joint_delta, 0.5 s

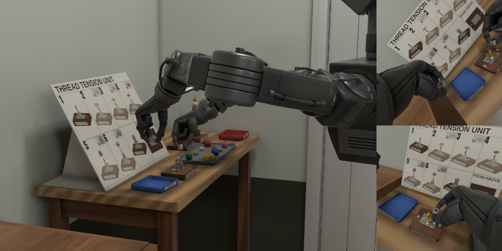R joints 85 20 -89 94 59 -48 84, 550 113 84, -12 54 -84, 98 21 0, 5, tips 13 27 104, 13 51 105, 6 37 53, -8 35 48, -18 35 43. L joints 128 71 -122 118 75 -62 50, 507 297 139, 0 0 -100, -100 2 0, 13, tips 13 -27 104, 20 -54 105, 5 -53 104, -8 -36 47, -18 -35 43. Torso joints 644. Base. Camera -281 1354 409, 54 -82 -18, -84 -54 0

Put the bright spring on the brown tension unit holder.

R495478500489486496513495t501511497i502489497m500500500r500500500l500500500 L500500500500500500500487t502485495i498509497m500507497r500501500l500500500 B500500500
